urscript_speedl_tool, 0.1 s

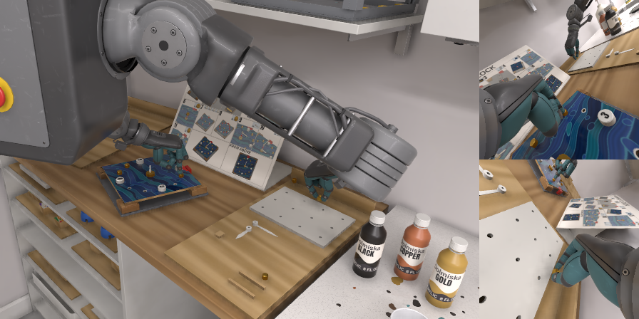R 256 581 968, 22 94 26, -76 0 66, 3, tips 15 34 124, 16 59 126, 7 44 68, -10 41 60. L -140 570 1047, 34 94 8, -92 34 -19, 0, tips 21 -44 80, 17 -48 125, 7 -44 74, -10 -40 66. Base. Camera 1522, 3 45 89, 100 -6 0

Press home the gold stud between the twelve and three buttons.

speedl(in_tool([0.140, 0.100, -0.056, 0.09, 0.77, 0.43]), a=5) # right
rq_move(255) # right
set_thumb([0.000, 0.000, 0.000]) # right
set_index([0.000, 0.000, 0.000]) # right
set_middle([0.000, 0.000, 0.000]) # right
set_ring([0.000, 0.000, 0.000]) # right
speedl(in_tool([0.004, 0.026, 0.033, 0.00, 0.00, 0.00]), a=5) # left
rq_move(255) # left
set_thumb([0.000, 0.000, 0.000]) # left
set_index([0.000, 0.000, 0.000]) # left
set_middle([0.000, 0.000, 0.000]) # left
set_ring([0.000, 0.000, 0.000]) # left
set_base([0.000, 0.000, 0.00])
